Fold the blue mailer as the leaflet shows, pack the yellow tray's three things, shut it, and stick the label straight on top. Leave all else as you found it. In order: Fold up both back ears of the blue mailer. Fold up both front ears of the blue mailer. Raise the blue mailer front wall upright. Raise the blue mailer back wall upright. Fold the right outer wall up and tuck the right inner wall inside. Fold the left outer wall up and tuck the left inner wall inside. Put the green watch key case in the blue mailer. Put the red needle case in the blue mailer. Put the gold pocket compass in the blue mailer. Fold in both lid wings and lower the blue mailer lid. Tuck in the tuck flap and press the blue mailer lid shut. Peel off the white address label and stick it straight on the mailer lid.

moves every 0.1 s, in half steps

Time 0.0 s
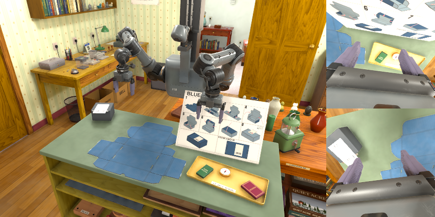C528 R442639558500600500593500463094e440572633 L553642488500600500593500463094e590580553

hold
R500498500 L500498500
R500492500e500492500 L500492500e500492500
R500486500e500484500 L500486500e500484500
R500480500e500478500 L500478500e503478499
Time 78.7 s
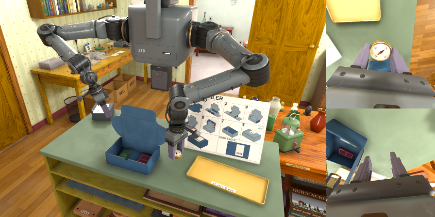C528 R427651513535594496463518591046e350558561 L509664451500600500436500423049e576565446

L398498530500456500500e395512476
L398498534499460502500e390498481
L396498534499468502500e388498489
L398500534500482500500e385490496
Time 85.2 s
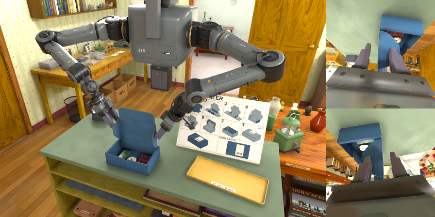C528 R441651493552585489532493594046e354564547 L494651473454585526460507409046e595564454

R528500494514530482500 L475500514523470503500
R524498492503514486500 L478498511513486509500
R520500492494498490500 L480500508502502513500
R517502498489488492460 L486502509495512513460
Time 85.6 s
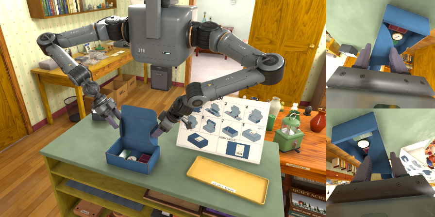C528 R446651492559580486538488592046e354567548 L489652475447580529466511407047e596567456

R510502503494490494460 L494502506498510508460
R504504505502498496460 L499502506504502502460
R502504501503502499460 L500504504504498500460
L500502504503500499470
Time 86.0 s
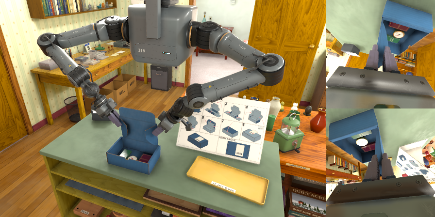C528 R447651492561578486536488592006e354567549 L489652476445578531464512407010e596568456

hold
R502504501
hold
L499504502
hold
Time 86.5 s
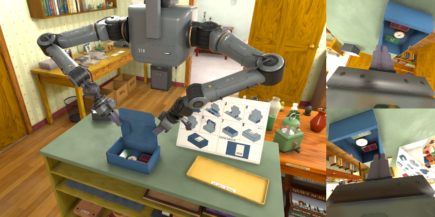C528 R447651492561578486537488592004e354568549 L489651476446578531465512407004e596568456

hold
R497506492516498495500 L496506491514502494500
R494510481531498489500 L490510481529502488500
R491512475536498487500e519502442 L488512476534502486500e446502469
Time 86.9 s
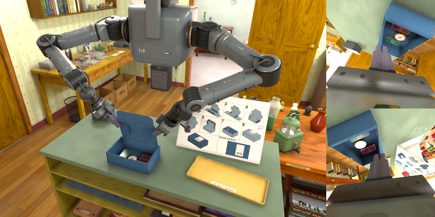C528 R446652489565576497536472589004e355568545 L488652473450576542466528410004e592568454

R492514476534498486500e522502441 L490514477534502486500e443502470
R492516476534498486500 L490516477534502486500
R492518477533498488500 L491518479533502488500
R493518478533498488500 L491518479532502487500
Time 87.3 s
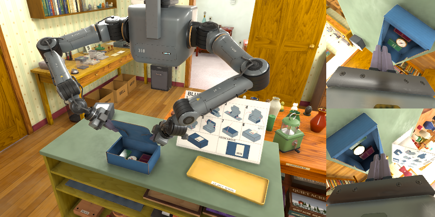C528 R444655484573566517531446578004e360569533 L486655468457566562470554421004e580570448

R494518481531498489500 L491518482531502489514
R498512487519498494500 L495512488520502492500
hold
hold
